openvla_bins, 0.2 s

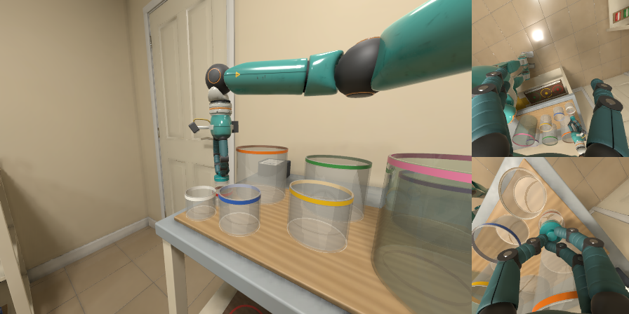R -38 35 439, 1 99 17, -21 -16 96, 1, tips 0 -12 145, 12 14 147, -12 -3 143. L -380 -182 -51, 0 98 18, -51 -16 85, 126, tips 0 75 145, 12 -74 147, -12 -74 147. Base. Head -35 10. Camera 1083, 0 -98 -18

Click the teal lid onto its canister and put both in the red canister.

128 131 128 128 130 128 0 128 128 128 128 128 128 128 128 128 128 128 128 128 128 128 255 128 128 128 128 128 128 128 128 128 128 128 128 128 128
